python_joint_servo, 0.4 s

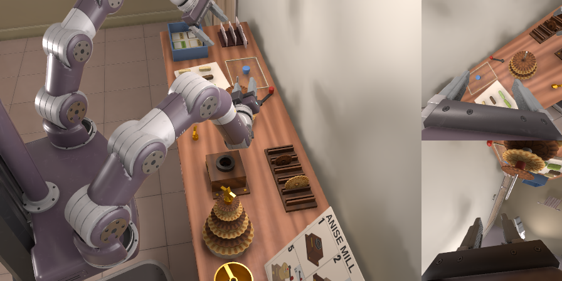R joints -19 50 14 91 -39 -70 -15, 587 138 241, 56 83 -1, -72 48 -50, 42. L joints 31 28 22 64 -136 -50 -118, 605 378 299, 58 -27 -77, -76 -52 -39, 94. Torso joints 775. Base. Camera 96 -701 1035, 27 63 -73, 90 -43 -3
right.servo_j([-0.340, 0.876, 0.248, 1.590, -0.683, -1.223, -0.256])
right.gripper.move(0.042)
left.servo_j([0.541, 0.493, 0.392, 1.110, -2.373, -0.867, -2.064])
left.gripper.move(0.094)
torso.move(0.775)
base.move(0.000, 0.000, 0.000)

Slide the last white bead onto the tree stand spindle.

right.servo_j([-0.367, 0.861, 0.299, 1.652, -0.488, -1.379, -0.106])
